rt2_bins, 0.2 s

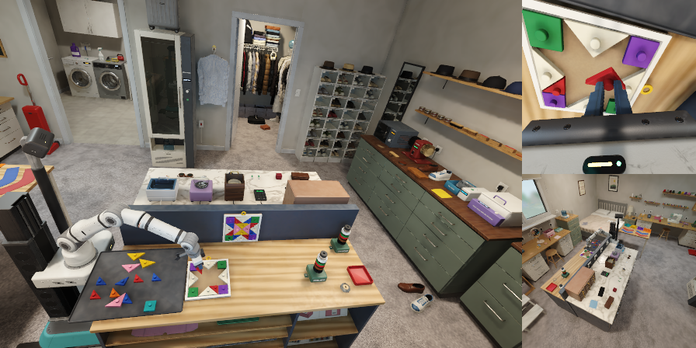R 748 -191 86, 22 8 -97, -32 95 0, 14. Base. Camera 801 -1061 1255, 20 83 -53, 98 -16 13

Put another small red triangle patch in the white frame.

0 163 131 127 128 123 83 255 128 128 128
